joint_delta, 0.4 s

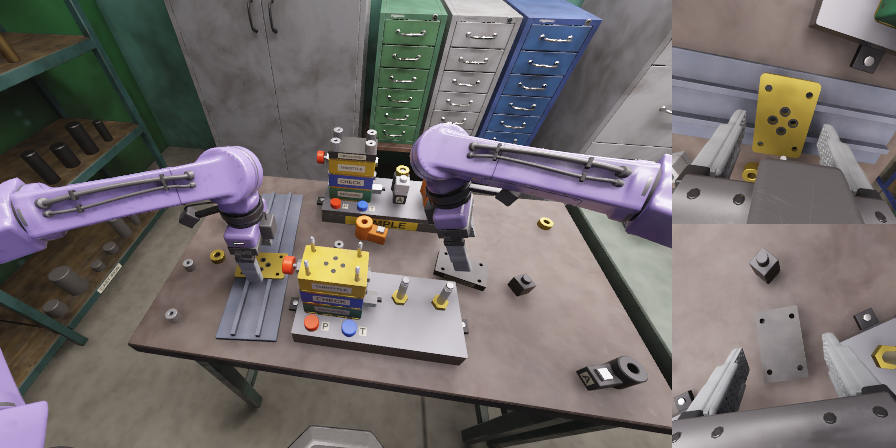R joints 116 34 67 98 -25 -136 37, 475 -214 84, -15 -44 -88, -95 32 0, 78. L joints 110 54 75 117 -46 -104 5, 443 185 52, 0 0 -100, -100 -3 0, 77. Torso joints 641. Base. Camera 129 6 516, 67 5 -74, 8 -100 0

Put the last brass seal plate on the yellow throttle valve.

R449519508506426533482500 B500500500
